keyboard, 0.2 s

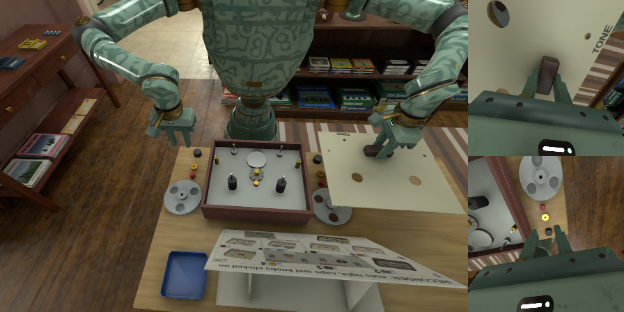R -175 498 426, 0 100 -1, -100 0 8, 32. L 408 501 387, -1 100 0, 8 0 100, 30. Base. Camera 671, -2 80 60, 100 3 0

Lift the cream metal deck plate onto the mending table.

L> d46 f16 s4 x14
